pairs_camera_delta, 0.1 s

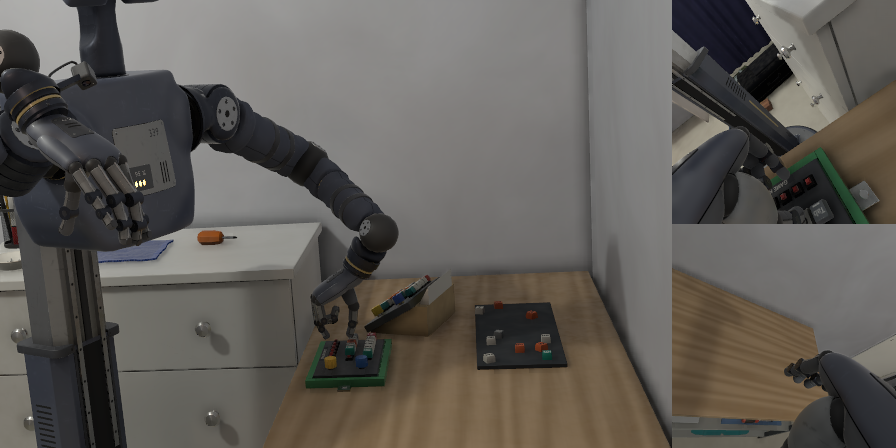R -268 5 1205, 7 98 21, 85 5 -53, 96, tips 15 -12 123, 21 106 124, 4 106 125, -13 107 122, -28 104 102. L 1 208 2032, 12 96 25, 99 -8 -14, 19, tips 15 -22 125, 15 -68 126, 7 -43 74, -10 -40 66, -21 -39 60. Base. Camera 675, -7 -98 -21

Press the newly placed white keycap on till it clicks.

R: position x=+1 y=-1 z=+0 | L: position x=+27 y=-19 z=-5 rotation rx=-2.1 ry=-6.5 rz=+0.0 grip=-7 thumb thumb_x=+0 thumb_y=-6 thumb_z=+0 index index_x=+0 index_y=+3 index_z=+0 middle middle_x=+0 middle_y=+0 middle_z=+0 ring ring_x=+0 ring_y=+0 ring_z=-1 little little_x=+0 little_y=+0 little_z=+0
